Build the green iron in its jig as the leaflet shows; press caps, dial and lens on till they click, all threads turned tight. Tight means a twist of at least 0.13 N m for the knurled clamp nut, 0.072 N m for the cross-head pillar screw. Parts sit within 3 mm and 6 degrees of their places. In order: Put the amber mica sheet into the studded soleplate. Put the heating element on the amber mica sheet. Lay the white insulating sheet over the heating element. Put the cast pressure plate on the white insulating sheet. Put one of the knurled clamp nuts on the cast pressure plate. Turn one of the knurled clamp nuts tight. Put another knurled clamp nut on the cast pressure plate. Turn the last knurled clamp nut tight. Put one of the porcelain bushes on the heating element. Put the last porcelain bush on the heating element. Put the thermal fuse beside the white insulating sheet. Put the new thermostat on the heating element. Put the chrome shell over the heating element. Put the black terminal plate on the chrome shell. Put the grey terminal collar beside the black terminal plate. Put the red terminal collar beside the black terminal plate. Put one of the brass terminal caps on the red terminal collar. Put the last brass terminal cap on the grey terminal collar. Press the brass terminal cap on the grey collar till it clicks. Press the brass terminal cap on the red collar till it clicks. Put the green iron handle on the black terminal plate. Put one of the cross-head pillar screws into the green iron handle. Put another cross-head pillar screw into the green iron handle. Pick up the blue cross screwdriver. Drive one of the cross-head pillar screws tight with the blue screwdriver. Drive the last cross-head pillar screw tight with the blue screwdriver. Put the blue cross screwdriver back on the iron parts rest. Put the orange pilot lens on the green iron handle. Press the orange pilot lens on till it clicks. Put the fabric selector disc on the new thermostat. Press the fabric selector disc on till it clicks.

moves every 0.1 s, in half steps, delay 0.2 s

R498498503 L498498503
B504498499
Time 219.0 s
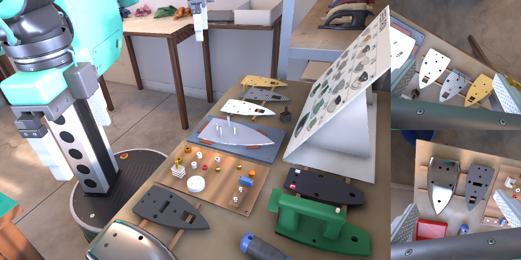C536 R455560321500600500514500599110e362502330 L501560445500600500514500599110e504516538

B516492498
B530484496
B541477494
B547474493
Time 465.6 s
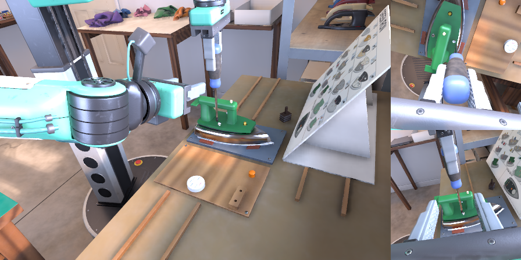C536 R492560362548530583586500450052e374521318 L507563388500600500467500406029e519504481

L504498505500400500500
R499498502 L502500504502402501500
L501498503502408501500
L499498502500430500500
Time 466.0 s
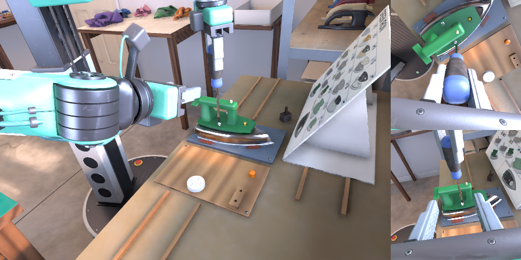C536 R490560360546534582587500451052e374518316 L508563389500600499537499407029e518508482

L498498503500466500500
L500498504500490500500
hold
hold
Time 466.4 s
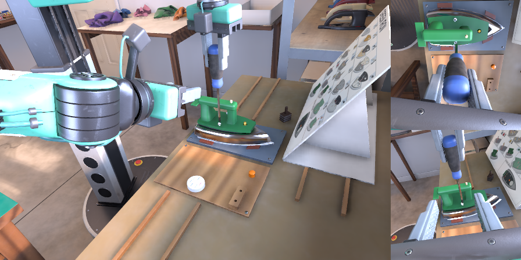C536 R490560360546534582587500451052e374518316 L508563389500600500577500436029e517511482

hold
hold
hold
R498496503
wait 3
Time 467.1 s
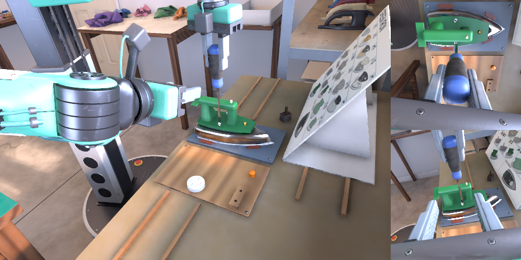C536 R490560360546534582587500451052e374518316 L508564389500600500577500436029e517511482

L497504505
L496510507
L496512507
L498508503498508499500
L499504502498550499500
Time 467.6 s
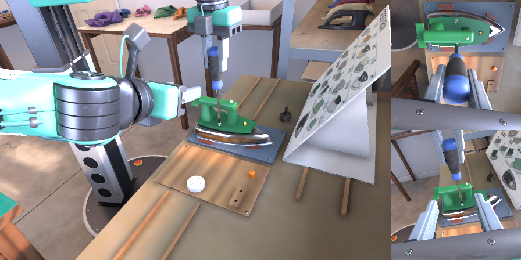C536 R490560360546534582587500451052e374518316 L508565389500600500577500436029e517512482

L501502503500594500500
L501502503500614500500
L499502502498618499500
L499502502498620499500e503484495
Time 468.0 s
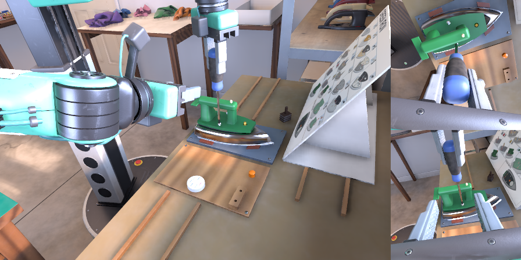C536 R490560360546534582587500451052e374518316 L508566389500600500542500409029e518510482

L499502502497622501500
L499502502497622501500
L497502501497622501500
L498502499500620500500
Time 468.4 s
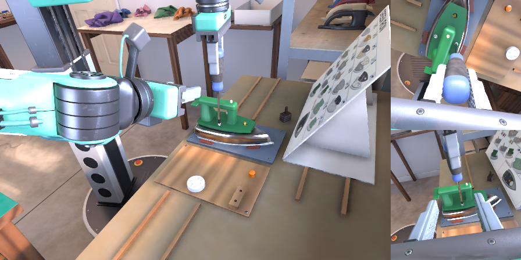C536 R490560360546534582587500451052e374518316 L508566389500600500457500410029e519506482

L496502500500620500500
L497502501499622502500
L496502502497622501500
R498498503 L496504502499620502500
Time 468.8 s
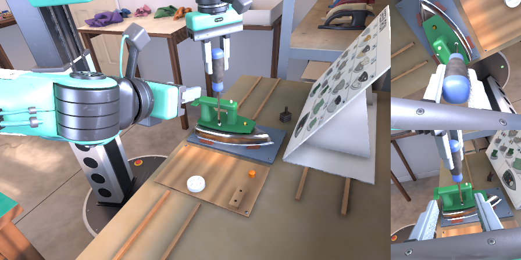C536 R490560360546534582587500451052e374518316 L508566389500600501403500474029e520501480

L496504502499620502500
L496504502499620502500
L496504502499622502500
L496504502499622502500
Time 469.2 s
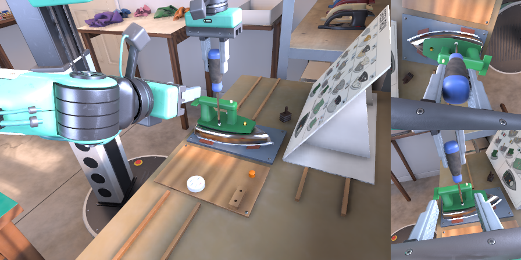C536 R490560360546534582587500451052e374518316 L508566389501600501418500557029e520497480

L495504504499620502500
L495504504499620502500
L497504505501620503500e498504499
L497504505501622503500
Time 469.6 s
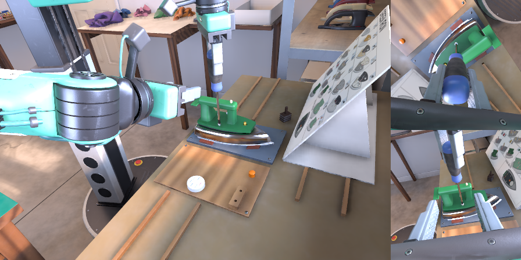C536 R490560360546534582587500451052e374518316 L508566389501600500491500600029e521494479

L497504505499614502500
L497504505499572502500
L497504505500528500500
hold
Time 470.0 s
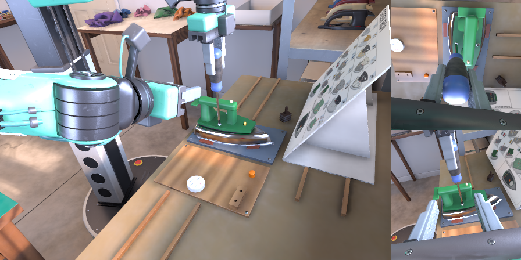C536 R490560360546534582587500451052e374518316 L508566389501600500566500575029e521493480

L498504503
L498502503
L498498503502492501500
L498494503502478501500
L498492503502442501500
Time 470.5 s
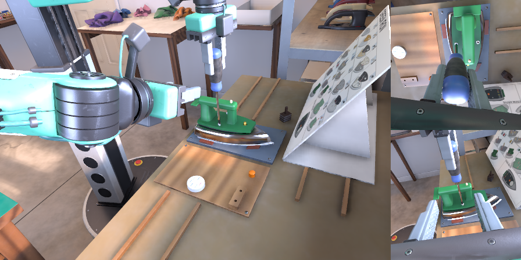C536 R490560360546534582587500451052e374518316 L507566389501600500570499571029e521493480

L500494504500406500500
L500496504500386500500
L500498504500382500500
L499498502500380500500
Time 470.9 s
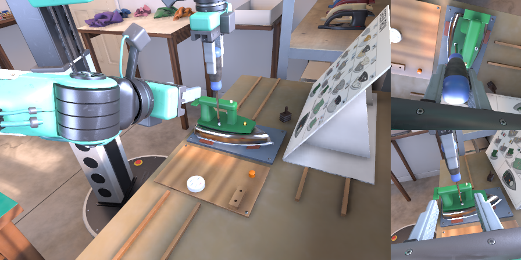C536 R490560360546534582587500451052e374518316 L507565389500600500538499593029e521493480

L499498502501380498500
L499498502500382500500
L498498503500384500500
L500498504500382500500
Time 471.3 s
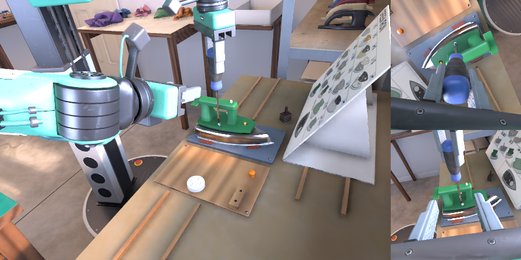C536 R490560360546534582587500451052e374518316 L508565389500600501454499589029e521495480

L498496503501380498500e496520500
L498496503501382498500
L498498503500384500500
L498498503500380500500
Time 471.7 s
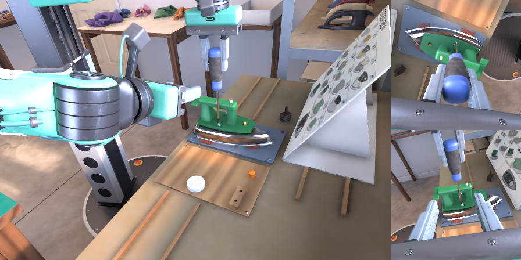C536 R490560360546534582587500451052e374518316 L508565389500600500403500523029e521498481

L498498503501380498500
L499496502501382498500
L497496501500382500500
L499498502500384500500
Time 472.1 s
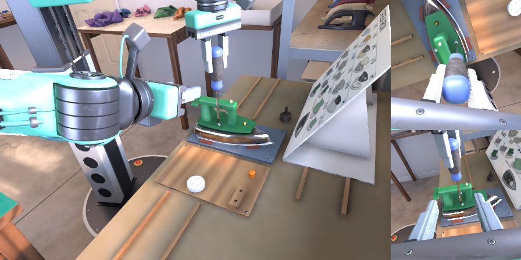C536 R490560360546534582587500451052e374518316 L508565389500600500419500441029e520501482

L498498503500382500500
L498496503500382500500
L499498502502382501500e488528497
L499498502502380501500
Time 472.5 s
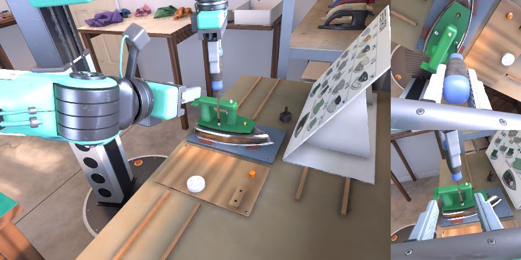C536 R490560360546534582587500451052e374518316 L508565389500600499492499400029e520505482

L497500501501388498500
L497502501501432498500
L496506502500482500500
L498504503500544500500
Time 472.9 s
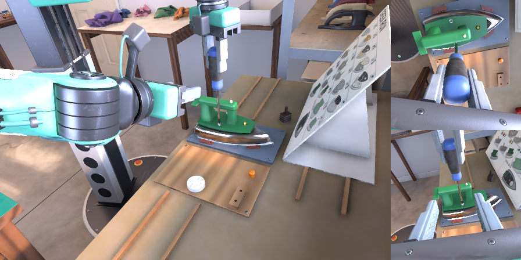C536 R490560360546534582587500451052e374518317 L508565389500600500569500428029e518510482

L498502503497592501500
L499500502497616501500
L499500502497620501500
L499500502498620499500
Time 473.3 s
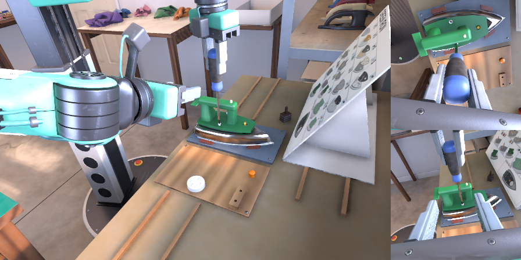C536 R490560360546534582587500451052e374518317 L508566389500600500551500414029e518509482

L498500503497620501500
L498500503499618502500
L497500501499620502500
L496500502500622500500
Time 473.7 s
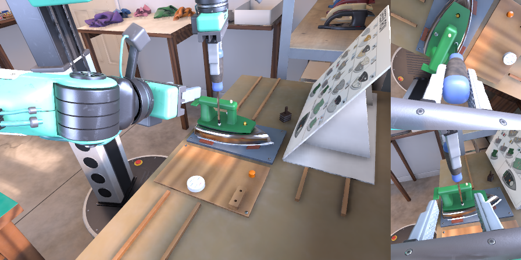C536 R490560360546534582587500451052e374518317 L508566389500600500467500406029e520504482

L496500502499622502500
L498500503499618502500
L498500503499620502500
L498500503499620502500
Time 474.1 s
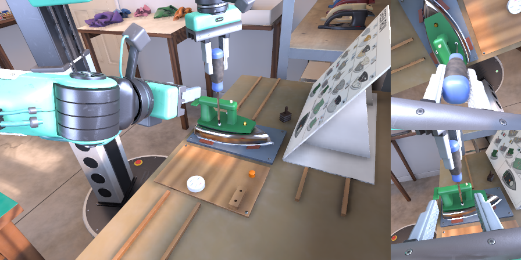C536 R490560360546534582587500451052e374518317 L508566389500600500407500464029e520500481

L496500502500620500500e498494492
L497500501502618501500
L497500501502620501500
L498500503499620502500
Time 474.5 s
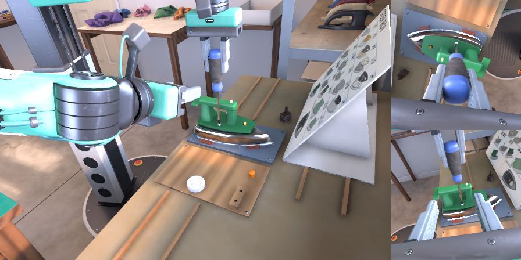C536 R490560360546534582587500451052e374518316 L508566389500600500412500548029e521497481

L497500505499620502500
L498502503499620502500
L498502503500620500500
L496502502500622500500
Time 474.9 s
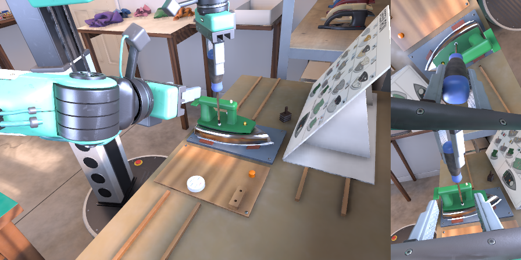C536 R490560360546534582587500451052e374518316 L508566389500600500481500598029e521494480

L498502503500612500500
L498500503500572500500
L498500503500528500500
hold
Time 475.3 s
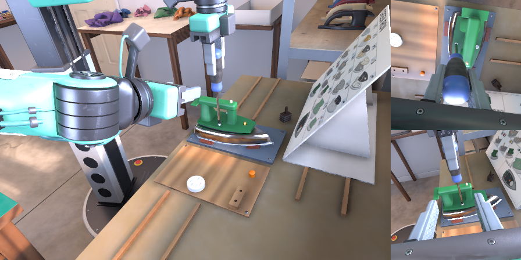C536 R490560360546534582587500451052e374518316 L508566389500600500561500579029e521492479

hold
L499496502500492500500
L499492502500476500500
L501490503500440500500
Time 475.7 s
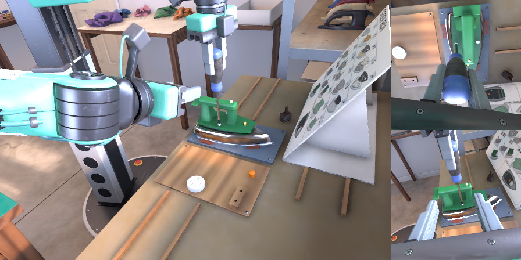C536 R490560360546534582587500451052e374518316 L508566389501600500571500571029e521492479

L500492504500404500500
L500496504500386500500
L498498503501384498500e497514498
L499498502501382498500
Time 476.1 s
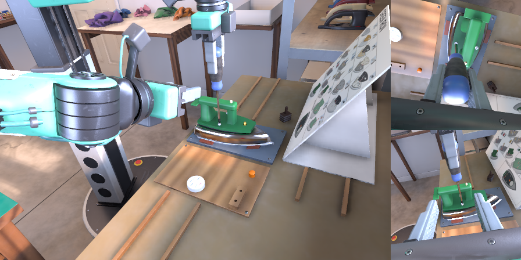C536 R490560360546534582587500451052e374518316 L508565389500600500537500593029e521492480

L499498502500382500500
L500496504500380500500
L500498504500382500500
L498498503500384500500
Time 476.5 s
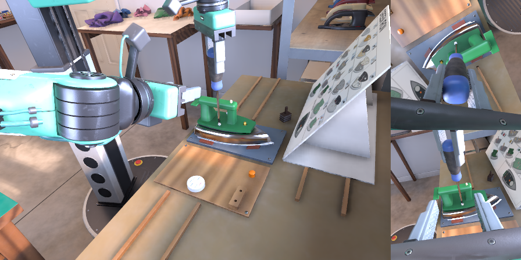C536 R490560360546534582587500451052e374518316 L508565389500600500454500589029e521494480

L498498503501380498500
L496496502501382498500e494522501
L496498502500380500500
L498498503500382500500
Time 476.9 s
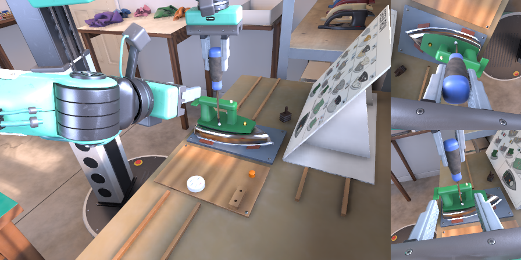C536 R490560360546534582587500451052e374518316 L508565389500600500403500524029e521497481

L498498503501382498500
L499498502501384498500
L497498501500384500500
L496496502500380500500
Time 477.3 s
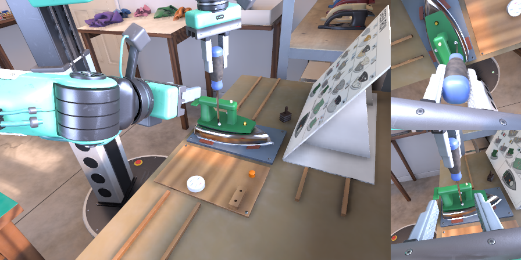C536 R490560360546534582587500451052e374518316 L508565389500600500419500441029e520501482

L498496503500380500500
L499498502500382500500
L499498502502382501500
L499498502503382499500
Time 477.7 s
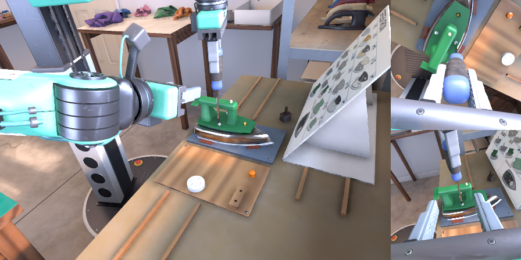C536 R490560360546534582587500451052e374518316 L508565389500600499491499400029e520504482

L497498501501390498500
L496504502500428500500
L498506503500480500500
L498506503500544500500
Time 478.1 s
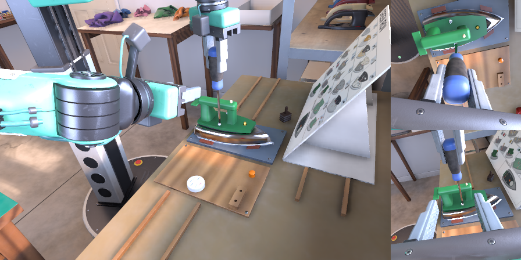C536 R490560360546534582587500451052e374518316 L508565389500600500568500427029e518509482

L499500502497592501500
L498500503497616501500
L498500503497620501500
L496500502498620499500
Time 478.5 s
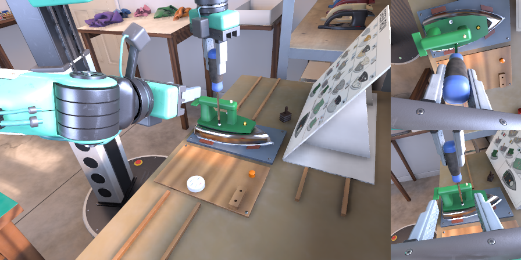C536 R490560360546534582587500451052e374518316 L508566389500600500552500414029e518508482

L497500501500622500500
L499500502499622502500
L498500503499620502500
L498500503499620502500
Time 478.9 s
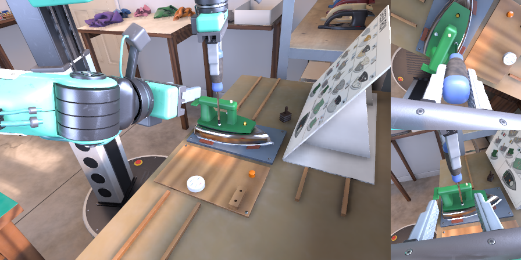C536 R490560360546534582587500451052e374518316 L508566389500600500467500406029e520503481

L498500503499620502500
L498500503499618502500
L498500503499622502500
L496500502500620500500
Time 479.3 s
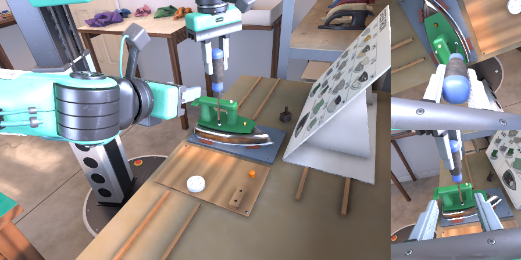C536 R490560360546534582587500451052e374518316 L508566389500600500407500464029e521499481

L496500502500622500500e497498493
L498500503502620501500
L498500503501620503500
L498500503501620503500
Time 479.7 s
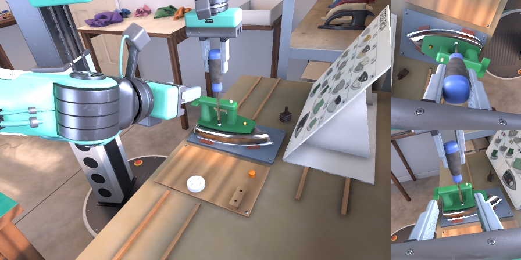C536 R490560360546534582587500451052e374518316 L508566389501600500413501549029e521496480

L498500503500620500500
L498500503500620500500
L498500503500622500500
L499500502500620500500
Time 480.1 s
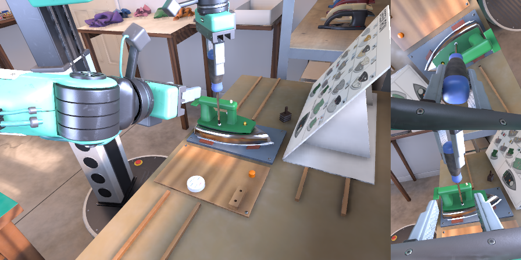C536 R490560360546534582587500451052e374518316 L508566389500600500480500598029e521494480

L499500502500612500500
L498500503500572500500
hold
hold
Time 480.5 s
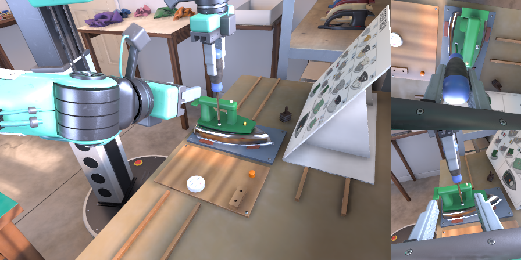C536 R490560360546534582587500451052e374518316 L508566389500600500561500579029e521492479

L499500502
hold
L499496502500492500500
L498490503500478500500
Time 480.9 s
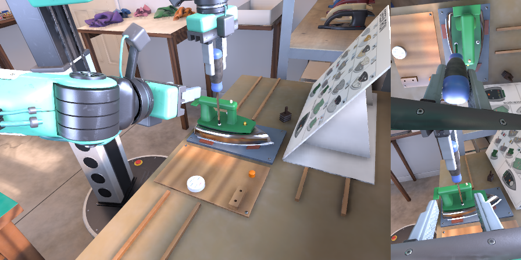C536 R490560360546534582587500451052e374518316 L508566389500600500571500571029e521492479

L498490503500440500500
L498492503501404498500
L501496503501386498500
L501498503500382500500
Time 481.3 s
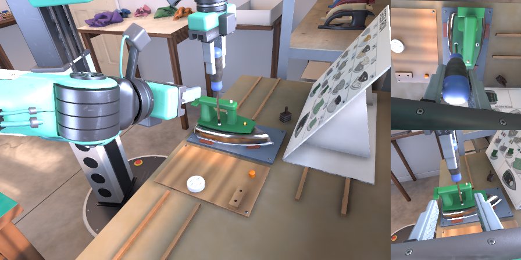C536 R490560360546534582587500451052e374518316 L508565389500600500555500584029e521492479

L498498503500382500500
L498498503500380500500e497518501
L498498503501380498500
L500498504501382498500
